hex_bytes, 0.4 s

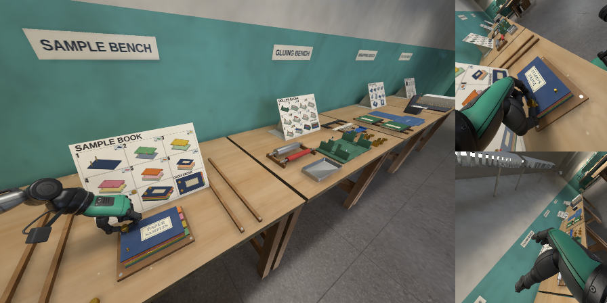R 302 -123 93, -52 -8 85, 84 -20 50, 96, tips 15 -12 123, 21 106 124, 4 106 125, -13 107 122, -28 104 102. L -308 454 275, 1 100 1, -90 1 -44, 6, tips 17 -31 107, 19 -61 108, 6 -45 63, -10 -43 56, -22 -42 51. Base. Camera 1336, 1 53 85, 100 -1 0

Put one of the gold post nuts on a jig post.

8008008008008008000008008008008008008008008008008008008008008008007FD7FC86E7FF803816FFF800800800800800800800800800800800800800800800800800800
